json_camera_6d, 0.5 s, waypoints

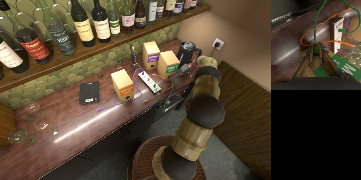R 330 -108 1116, -61 40 68, -78 -14 -61, 18. Base. Camera 921, 0 -56 -83
{"arm": {"position": [0.330, -0.108, 1.116], "rotation": [0.151, 0.907, -0.392, -0.777, -0.136, -0.615], "gripper": 0.018}, "base": [0.000, 0.000, 0.000]}

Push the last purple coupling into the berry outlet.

{"arm": {"position": [0.332, -0.109, 1.114], "rotation": [0.151, 0.907, -0.394, -0.777, -0.137, -0.614], "gripper": 0.033}, "base": [0.000, 0.000, 0.001]}
